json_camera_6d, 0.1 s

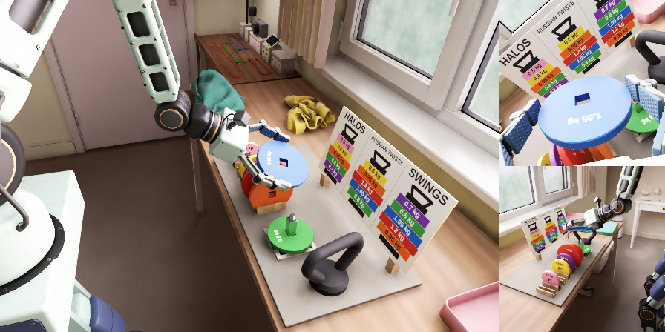R 84 -8 806, 84 37 39, -5 78 -62, 126. Base. Camera 1421, 2 -80 -59
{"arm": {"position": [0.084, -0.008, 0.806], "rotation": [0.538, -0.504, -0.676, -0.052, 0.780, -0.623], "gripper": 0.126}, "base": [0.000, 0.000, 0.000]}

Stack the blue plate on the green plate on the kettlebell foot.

{"arm": {"position": [0.090, 0.006, 0.791], "rotation": [0.457, -0.618, -0.640, 0.061, 0.739, -0.671], "gripper": 0.113}, "base": [0.000, 0.000, 0.000]}
